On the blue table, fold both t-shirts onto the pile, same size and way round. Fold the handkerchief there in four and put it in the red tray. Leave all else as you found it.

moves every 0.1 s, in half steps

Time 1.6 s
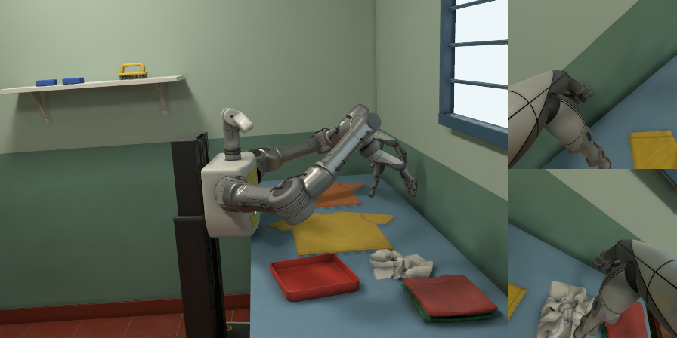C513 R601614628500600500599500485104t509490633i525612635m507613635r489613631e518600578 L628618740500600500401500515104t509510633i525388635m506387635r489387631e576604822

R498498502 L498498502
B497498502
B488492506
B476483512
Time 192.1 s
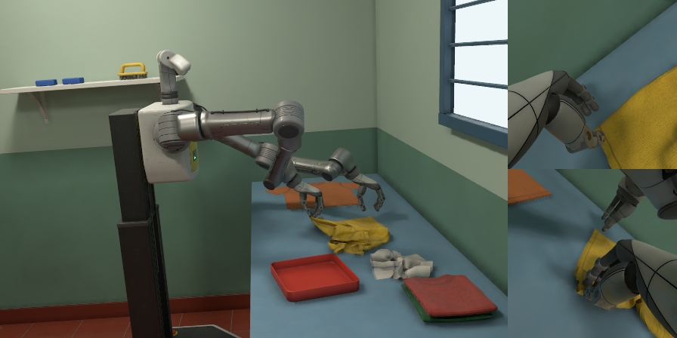C513 R547659723501600500600499507000t518547632i526561636m507559634r488555631e523553650 L608659730501600501400501500035t514475634i525424635m506423635r488423631e509609783

Rt500510496e500504504 L498502492
R496500500t500510496 L498500498
Rt500510496
Rt500510496
Rt500510496
Rt500510496
Rt500510496
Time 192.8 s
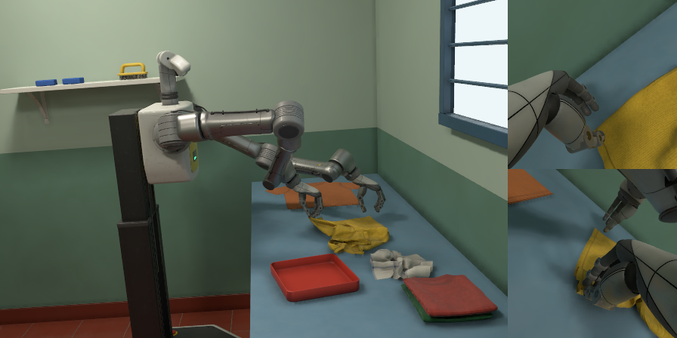C513 R547659723501600500600499507000t518547632i526561636m507559634r488555631e523554651 L608659729501600501400501500035t514475634i525424635m506423635r488423631e509610782

R498500502t500510496 L496498504
Rt500510496
Rt500510496
Rt500510496
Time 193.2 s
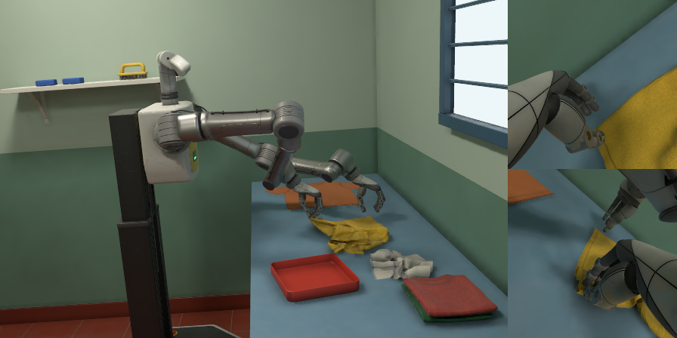C513 R547659723501600500600499507000t518547632i526561636m507559634r488555631e523554651 L607659730501600501400501500035t514475634i525424635m506423635r488423631e509610782

Rt500510496
Rt500510496 L498498500
Rt500510496 L498500502
Rt500510496 L496504502
Rt500510496 L494510504
Rt500510496 L494514504
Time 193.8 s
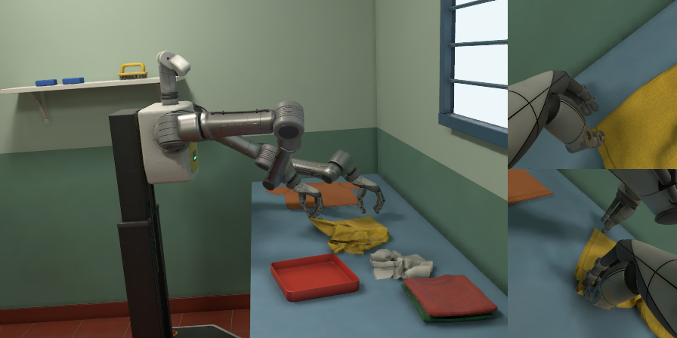C513 R547659723501600500600499507000t518547632i526561636m507559634r488555631e523554651 L607661730501600501400501500035t514475634i525424635m506423635r488423631e509611782

Rt500510496 L494516506498500500500
Rt500510496 L492518508
Rt500510496 L492520508
Rt500510496 L494518506
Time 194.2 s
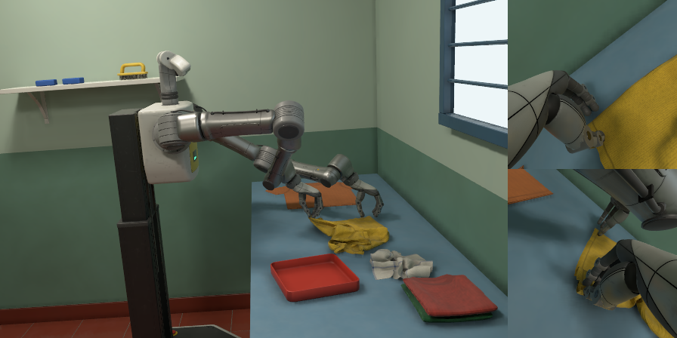C513 R547659723501600500600499507000t518547632i526561636m507559634r488555631e523554651 L606666731501600500400501500035t514475634i525424635m506423635r488423631e507613783

Rt500510496 L494516506
Rt500510496 L494514506
Rt500510496 L494510504
Rt500510496 L496506502
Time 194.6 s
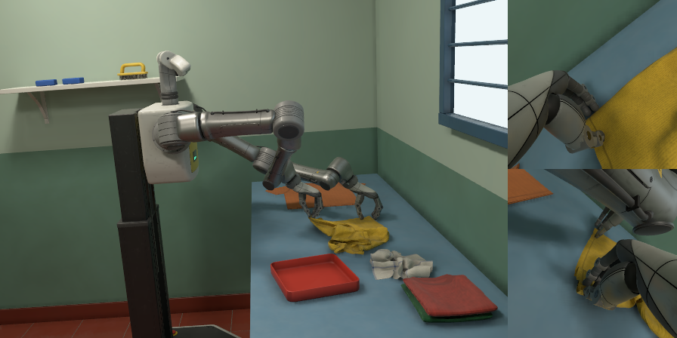C513 R547659723501600500600499507000t518547632i526561636m507559634r488555631e523554651 L605668732501600500400501500035t515474634i525424635m506423635r488423631e506614783

Rt500510496 Lt500501501
Rt500510496 L496502502t500500501i500502500m500502500r500502500
Rt500510496 L494504502t500499500m500501500r500505500
Rt500510496 L492504504t500501500i500501500m500500501r500503500
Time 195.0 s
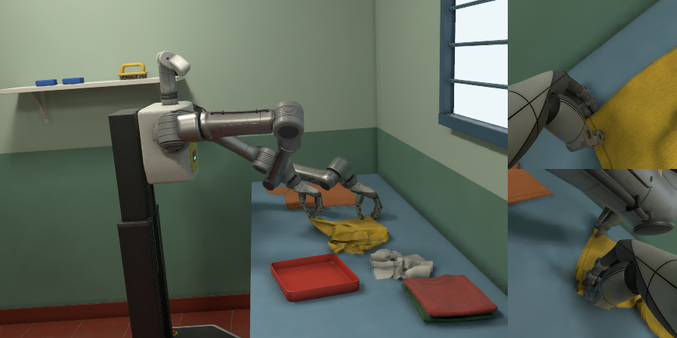C513 R547659723501600500600499507000t518547632i526561636m507559634r488555631e523554651 L605668732501600500400501500032t515473634i525425635m506424635r488426631e506614783

Rt500510496 L492504504t500498500i500503500m500502500r500502500
Rt500510496 L492502502t500498501i500505500m500505500r500503500
Rt500510496 L492502502
Rt500510496 L492504502t500498501i500505500m500505500r500505500
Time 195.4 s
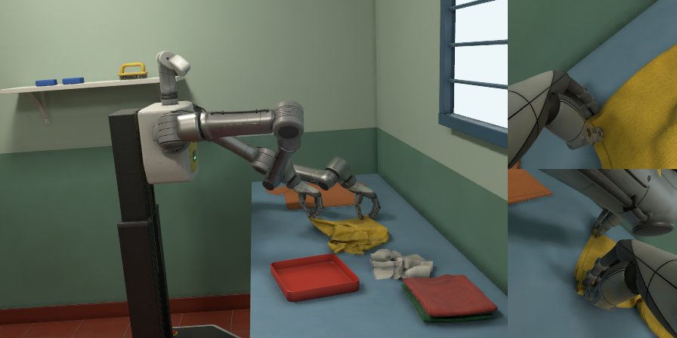C513 R546659723501600500600499507000t518547632i526561636m507559634r488555631e523554651 L604668732501600500400501500023t515469634i525430635m506429635r488429631e505615784

Rt500510496 L492504500i500501500m500501500
R498498500t500510496 L492504500t500495499i500504499m500502500r500505500
Rt500510496 L492504500t501489497i499508498m500504499r500505500
Rt500510496 L490504499t501485495i499510497m500505498
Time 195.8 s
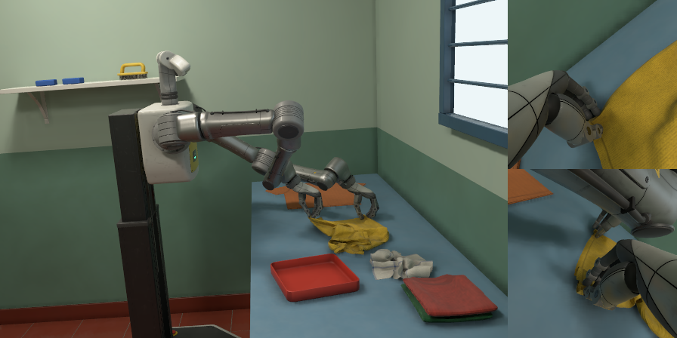C513 R546659723501600500600499507000t518547632i526561636m507559634r488555631e523554651 L603668732501600500400501500011t517461632i524436634m506432635r488435631e505616785

Rt500510496 L490504499t501487496
Rt500510496 L490502501t500492497i500505498m500503499r500502500
Rt500510496 L492500502t499495499i500504499
Rt500510496 L492500500t499495499m500502500
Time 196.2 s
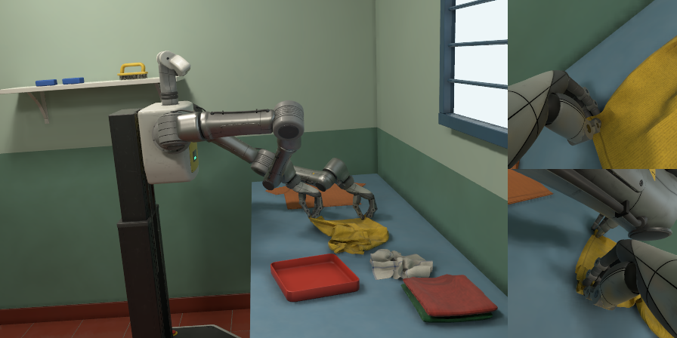C513 R546659723501600500600499507000t518547632i526561636m507559634r488555631e523554651 L602669732501600500400501500002t518455631i524439634m506435634r488437631e504617786

Rt500510496 L492502500t499495499i499505499m500502500r500501500
Rt500510496 L492502500t499494499i499506499m500503500r500502500e500494500
Rt500510496 Lt500494498
Rt500510496 Lt500493498i499507498m500503500r500503500
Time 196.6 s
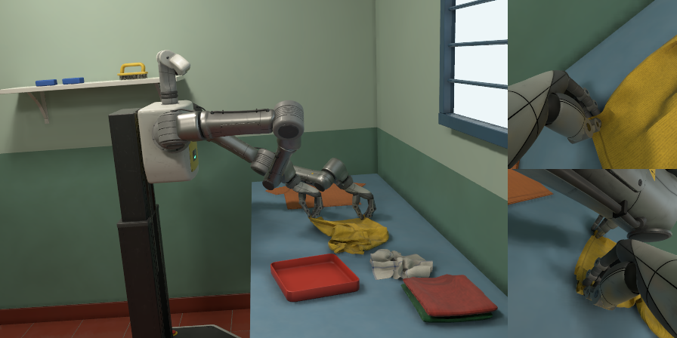C513 R546659723501600500600499507000t518547632i526561636m507559634r488555631e523554651 L601669732501600500400501500001t518455632i524438635m506437634r488439631e504617787

Rt500510496 Lt500492497i499508497m500504499
Rt500510496 Lt500492497r500502500
Rt500510496 L496504502t500492497
Rt500510496 Lt500492497r500501500
Rt500510496 Lt500492497
Rt500510496 Lt500492497
Rt500510496 Lt500492497
Rt500510496 Lt500492497i499509498
Rt500510496 Lt500492497
R496498502t500510496 L496500500t500492497
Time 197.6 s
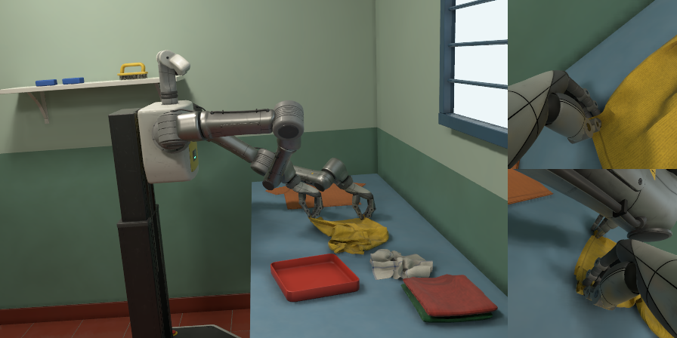C513 R546659723501600500600499507000t518547632i526561636m507559634r488555631e523554651 L601668732501600500400501500000t518455632i524439635m507438634r489442631e504617787

R496496504500500502500t500510496 L496494498t500491497i499509497m500504499r500501500
R494494506t500510496 L498486496t500490497
R490490507t500510496 L498476496500502500500t500490497
R486488507t500510496 L498468494t500489497i499509497r500501500
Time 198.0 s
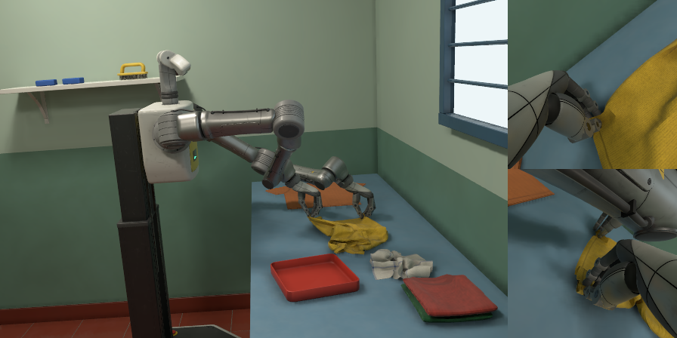C513 R545658724500600500600500507000t518547632i526561636m507559634r488555631e523553652 L601666731501600500400501500000t518455632i525439635m507439635r489443631e504616787

R484486505498500500500t500510496 L498464492500502500500t500489496m500504499r500501500
R482484501t500510496 L499464490500504502500t501489496i498510497
R482482501500498500500t500510496 L498464492t501489495i498511496m499505498r500502500
R482480499t500510496 L500464492500504500500t501488495
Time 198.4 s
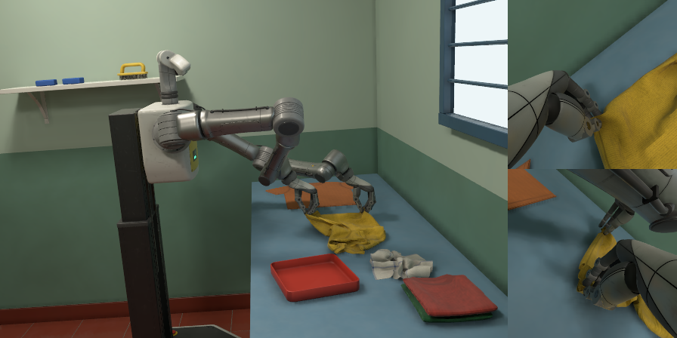C513 R542655724500600500600500508000t518547632i526561636m507559634r488555631e523551652 L601659730500600500400500502000t518455633i525440636m507439635r489444631e506613787

R482478499500498500500t500510496 L501464490500504500500t501488495
R480478499t500510496e498482502 L499464488500504500500t501487495
R480476499500498502500t500510496e498476498 L499464488500504500500t501488495
R480476499t500510496 L498468492500504500500t501488495
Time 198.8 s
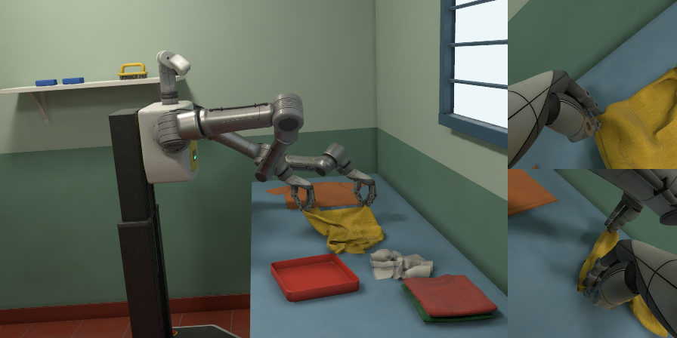C513 R539651724500600500600500509000t518547632i526561636m507559634r488555631e523547651 L601652727500600500400500505000t518455633i525440636m506440635r489445631e508611787

R482478497500498500500t500510496 L498472492500504500500t501488495
R484484497t500510496 L498480494t501487495
R490486497t500510496 L498484494500502500500t501487495
R494492500t500510496 L498490496t501487495
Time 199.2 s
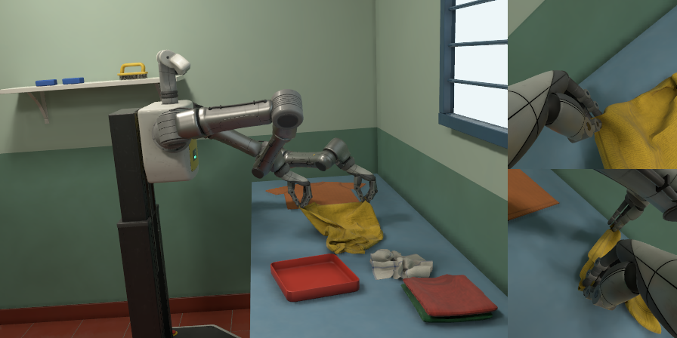C513 R536647723500600500600500510000t518547632i526561636m507559634r488555631e522544650 L602648726500600500400500507000t518456633i525440635m506440635r489445631e509608786

Rt500510496 Lt501487495
Rt500510496 Lt501487495
Rt500510496 Lt501487495
Rt500510496 Lt501487495
Rt500510496 Lt501487495
Rt500510496 Lt501487495
Rt500510496 Lt501487495
Rt500510496 Lt501487495
Rt500510496 Lt501487495
Rt500510496 Lt501487495
Rt500510496 Lt501487495
Rt500510496 Lt501487495
Rt500510496 Lt501487495
Rt500510496 Lt501487495
Rt500510496 Lt501487495
Rt500510496 Lt501487495
Rt500510496 Lt501487495
Rt500510496 Lt501487495
Rt500510496 Lt501487495
Rt500510496 Lt501487495
Rt500510496 Lt501487495
Rt500510496 Lt501487495
Rt500510496 Lt501487495
Rt500510496 Lt501487495
Rt500510496 Lt501487495
Rt500510496 Lt501487495
Rt500510496 Lt501487495
Rt500510496 Lt501487495
Rt500510496 Lt501487495
Rt500510496 Lt501487495
Rt500510496 Lt501487495
Rt500510496 Lt501487495
Rt500510496 Lt501487495
Rt500510496 Lt501487495
Rt500510496 Lt501487495
Rt500510496 Lt501487495
Rt500510496 Lt501487495
Rt500510496 Lt501487495
Rt500510496 Lt501487495
Rt500510496 Lt501487495
Rt500510496 Lt501487495
Rt500510496 Lt501487495
R496496500t500510496 L498496500t501487495
R494488496500498500500t500510496 L496488496t501487495
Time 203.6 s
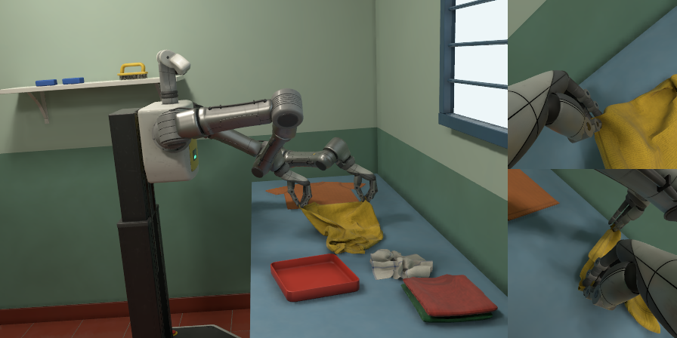C513 R536647723499600500600501510000t518547632i526561636m507559634r488555631e522544650 L602647726500600500400500507000t518456633i525440635m506440635r489445631e509608786

R495478490t500510496 L495478488500502500500t501487495
R491468483500496500500t500510496e491470481 L495466480t501487495
R489458477t500510496 L494456474500504500500t501487495
R488448473500496500500t500510496 L494446470t501487495
